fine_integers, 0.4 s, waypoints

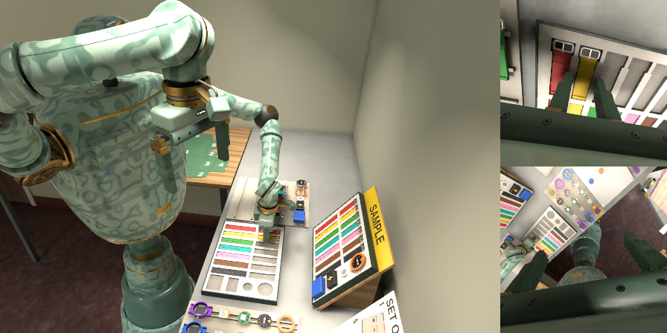R 463 -158 583, 3 0 -100, -10 -99 0, 110. L 368 247 34, 0 0 -100, 41 -91 0, 31. Base. Camera 790 -491 885, -46 70 -55, 83 55 -1
46330,-15774,58276,-31338,1644,-502,11000,36816,24684,3363,-30715,-6512,37,3080,0,0,0

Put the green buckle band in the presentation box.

46321,-15761,58281,-31338,1645,-501,11000,36466,25761,4844,-30714,-6510,26,3080,1,-1,-3
